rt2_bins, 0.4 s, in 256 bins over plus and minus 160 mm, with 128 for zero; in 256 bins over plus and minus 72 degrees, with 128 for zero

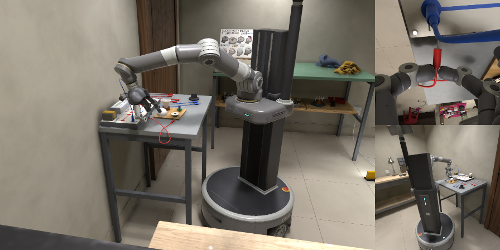R 610 -177 848, -27 16 -95, -79 -60 12, 4, tips 0 -16 159, 30 94 176, 0 11 160, -30 94 176. Base. Camera 1254 1045 1396, -54 -74 -39, -80 59 -1

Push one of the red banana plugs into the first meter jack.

0 127 129 126 125 126 128 255 128 128 128 128 128 128 128 128 128 128 128 128 128 128 128
